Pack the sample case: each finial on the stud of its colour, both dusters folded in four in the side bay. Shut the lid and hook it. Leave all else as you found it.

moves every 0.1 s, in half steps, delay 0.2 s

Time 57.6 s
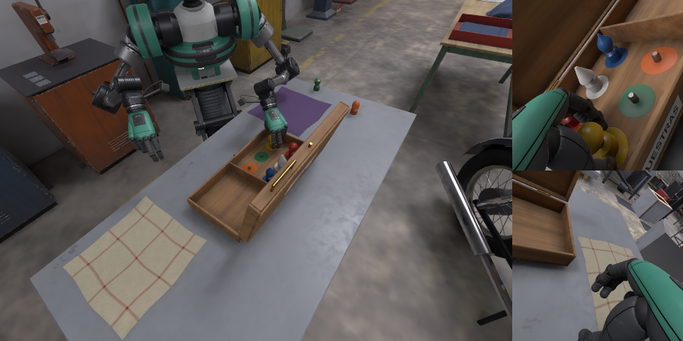C549 R408633395503600492533491406051t515514624i524580625m506580625r490540566l478539560e339626468 L507663433503600492464509593038t515485624i524433625m506432625r490458557l478459552e530638536

L500492500t499500500i500495500m500496500l500500503
L500472500t500500501i500495500m500496500r500499503l500500502
L500446500500498500500t500499500r500500502
L497426500500496500500r500500502
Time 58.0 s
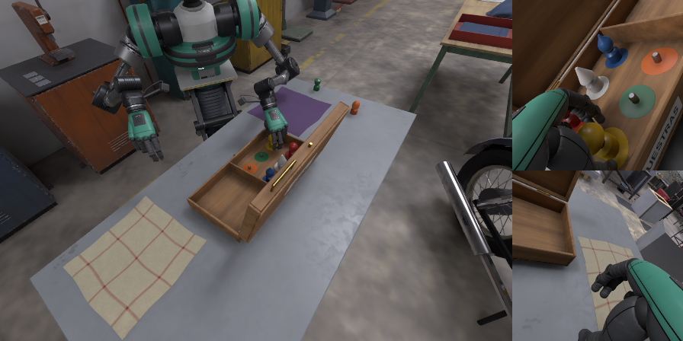C549 R408633395503600492533491406051t515514624i524580625m506580625r490540566l478539560e339626468 L507662433503600492465509593050t515487624i524423625m506422625r490460563l478460557e530638536

L512420506500490500500l501500501
L541428522500482500500r500500501
L572444539500478500500
L590464550500476500500l500501501
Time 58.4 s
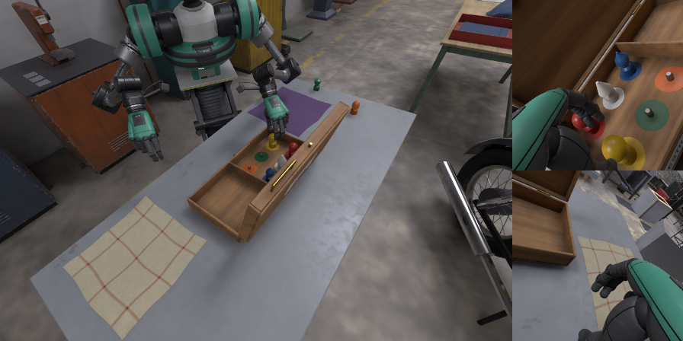C549 R408633395503600492533491406051t515514624i524580625m506580625r490540566l478539560e339626468 L508648434503600492460509591051t515486624i524420625m506420625r490460565l479460559e531637531

L599480555500476500500
L602490556502476499500
L601494554502476499500
L600498553500476500500e519474566
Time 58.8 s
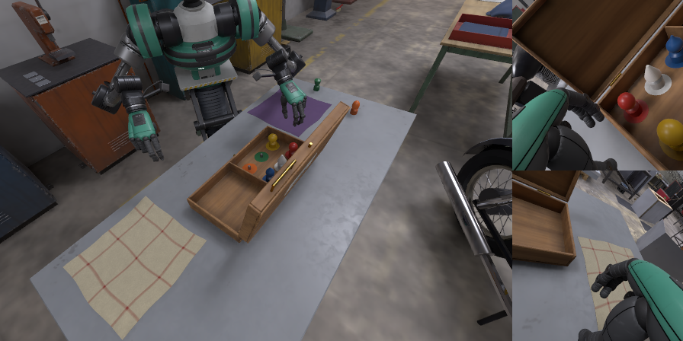C549 R408633395503600492534491406051t515514624i524580625m506580625r490540566l478539560e339626468 L527641444505600492445509583051t515486624i524420625m506420625r490460566l479461560e537633539

L601500554500476500500
L602500556502476499500
L601500554502476499500
L601502554502476499500
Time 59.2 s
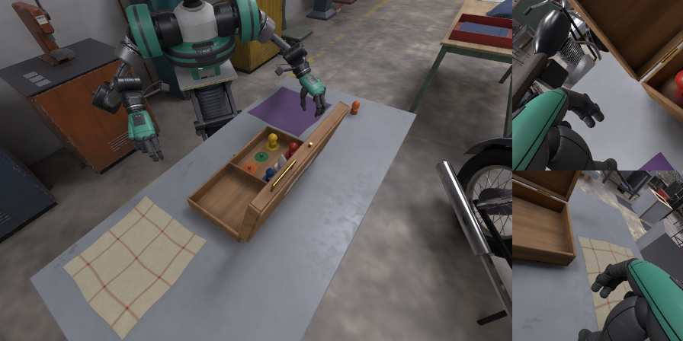C549 R408633395503600492534491406051t515514624i524580625m506580625r490540566l478539560e339626468 L548641456506600493431509572051t515486624i524420625m506420625r490460566l479461560e540628554

L599504555500474500500
L599506555500474500500
L601506554502476499500
L601506554502476499500
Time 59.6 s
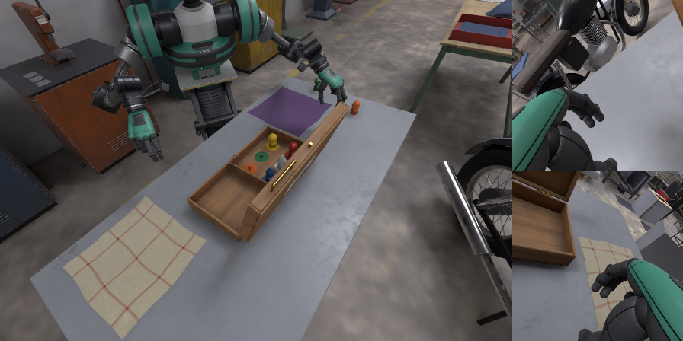C549 R408633395503600492534491406051t515514624i524580625m506580625r490540566l478539560e339626468 L569641467506600494420508559051t515486624i524420625m506420625r490460566l479461560e539626563

L599506555500476497500e498494514
L597506552500476497500e503492510
L590506550500474497500e505492504
L578506541500474500500
